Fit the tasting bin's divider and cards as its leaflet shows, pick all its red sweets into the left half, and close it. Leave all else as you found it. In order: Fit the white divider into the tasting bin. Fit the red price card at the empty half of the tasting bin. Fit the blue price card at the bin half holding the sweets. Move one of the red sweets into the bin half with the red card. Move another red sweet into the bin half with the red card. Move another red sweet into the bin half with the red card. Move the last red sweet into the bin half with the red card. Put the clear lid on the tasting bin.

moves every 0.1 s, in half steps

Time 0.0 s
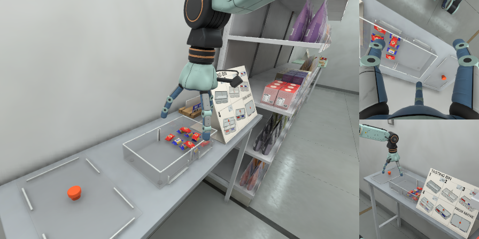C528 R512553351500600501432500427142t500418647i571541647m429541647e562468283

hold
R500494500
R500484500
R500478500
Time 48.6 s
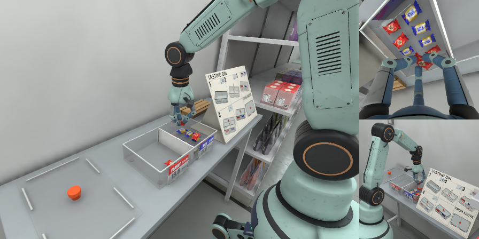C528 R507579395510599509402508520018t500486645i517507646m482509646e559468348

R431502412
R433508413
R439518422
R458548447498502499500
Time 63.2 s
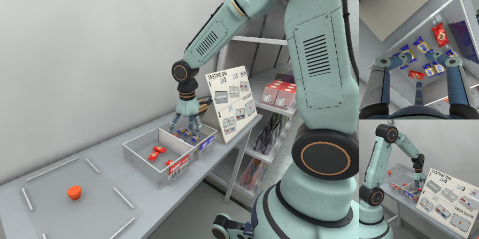C528 R517592398516599507473511404073t500474646i523513647m429541646e556471353

R500500500
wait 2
R500492500m511494500
R500482500
R500470500m509494500
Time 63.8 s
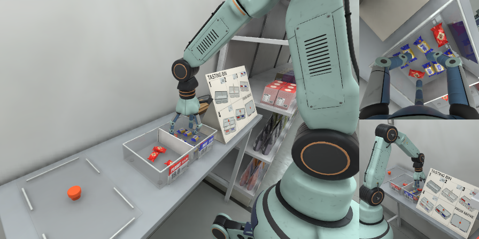C528 R517590398516599507473511404066t500474646i523513647m438536647e557470352

R500462500m509494500
R500458500m510494500
R497458501m510495500
R496462499499498504500m510495500
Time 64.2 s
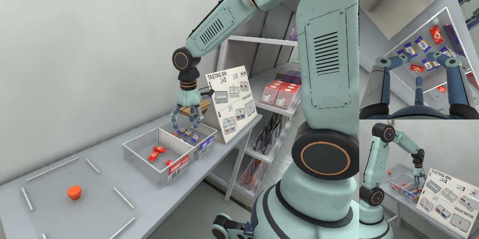C528 R517582398516599507473511404059t500474646i523513647m448530647e561468349

R491470499501496510500m510494500
R482478502504494512500m510494500
R470486502505492515500m510494500
R461500501505492515500m510494500
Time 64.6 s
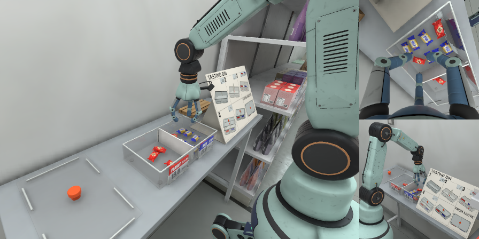C528 R512576399506599510476511404049t500474646i523513647m461523647e564466346

R458512502503492514500m511494500
R460520503504492512500m511494500
R467522503503492509500i499500500m505497500
R478518500502494508500t500505498i494497497m504497498
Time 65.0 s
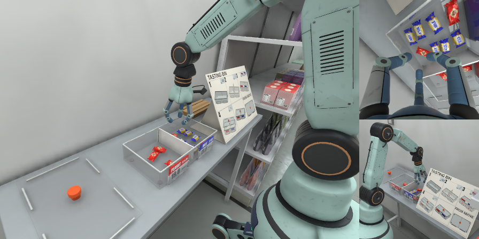C528 R504579399498599513481512403040t500474646i522513647m473516647e561468347

R486512500t500500501i500500499m505497500
Rt500502500i497498499m505497499
Rt500497501i503502502m503499501
R500500500t500498500i503501501
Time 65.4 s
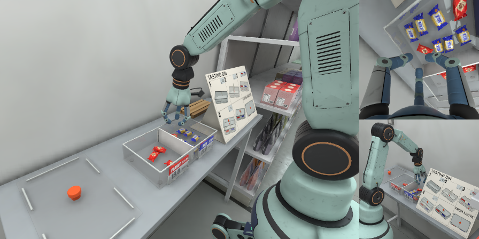C528 R502581399495599513482512402033t500476646i520512646m477513646e561468348

hold
hold
hold
R500518500
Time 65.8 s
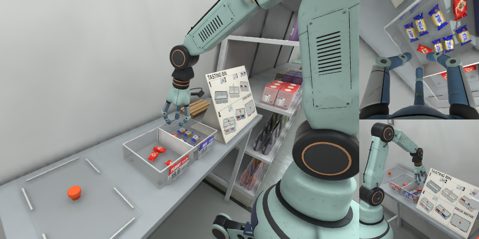C528 R502581399495599513482512402037t500474647i523513646m478514647e560468348

R503538499
R501552498
R500556500
R500546500
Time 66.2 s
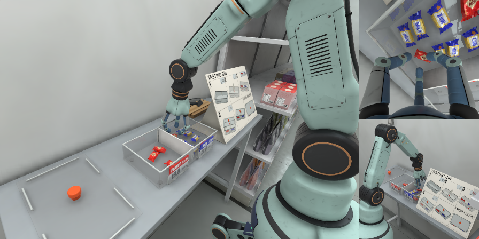C528 R502593399495599513482512402037t500474647i523513646m478514647e556471352

R503532499
R501522498
R500520500
R500512500
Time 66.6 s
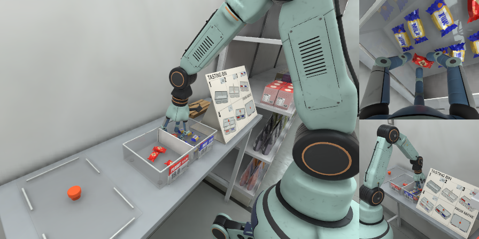C528 R502597399495599513482512402037t500474647i523513646m478514647e553473354

hold
R500500500
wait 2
Rt500512500i490495500m511493500
R500502500
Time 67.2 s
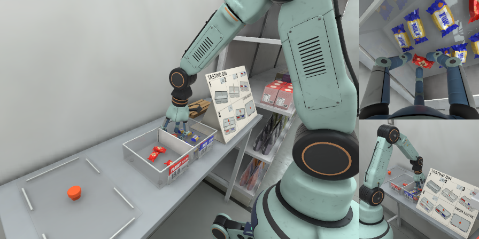C528 R502598399495599513482512402032t500476647i521512647m480512647e552473354

Rt500509500i492496500m505497499
Rt500499498i497499497m504498496
Rt500500497i494497495m508497494
Ri494498496m508497496
